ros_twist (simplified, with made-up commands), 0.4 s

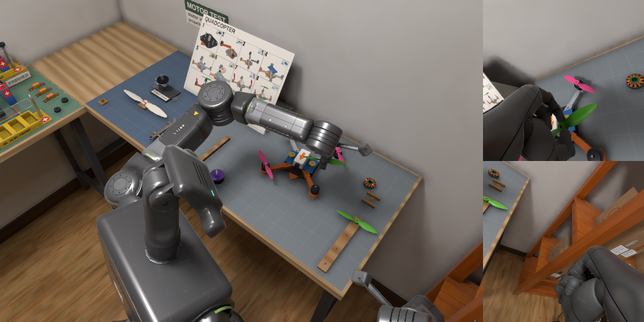R 380 -361 166, 0 0 -100, 100 -5 0, 0, tips 21 44 80, 18 48 125, 6 43 74, -10 40 66, -22 39 60. L 578 71 127, 0 -1 -100, -79 -61 1, 4, tips 18 -33 106, 19 -59 108, 6 -45 62, -10 -43 56, -22 -42 51. Base. Camera -11 -362 935, 37 54 -76, 82 -57 0

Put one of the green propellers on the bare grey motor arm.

right_twist: {linear: {x: 0.000, y: 0.000, z: 0.000}, angular: {x: 0.00, y: 0.00, z: 0.00}}
right_gripper: {position: 0.000}
right_thumb: {thumb_x: 0.000, thumb_y: 0.000, thumb_z: 0.000}
right_index: {index_x: 0.000, index_y: 0.000, index_z: 0.000}
right_middle: {middle_x: 0.000, middle_y: 0.000, middle_z: 0.000}
right_ring: {ring_x: 0.000, ring_y: 0.000, ring_z: 0.000}
right_little: {little_x: 0.000, little_y: 0.000, little_z: 0.000}
left_twist: {linear: {x: 0.075, y: 0.253, z: -0.019}, angular: {x: -0.02, y: 0.00, z: 0.59}}
left_gripper: {position: 0.000}
left_thumb: {thumb_x: 0.000, thumb_y: 0.000, thumb_z: 0.000}
left_index: {index_x: 0.000, index_y: 0.000, index_z: 0.000}
left_middle: {middle_x: 0.000, middle_y: 0.000, middle_z: 0.000}
left_ring: {ring_x: 0.000, ring_y: 0.000, ring_z: 0.000}
left_little: {little_x: 0.000, little_y: 0.000, little_z: 0.000}
cmd_vel: {linear: {x: 0.000, y: 0.000}, angular: {z: 0.000}}
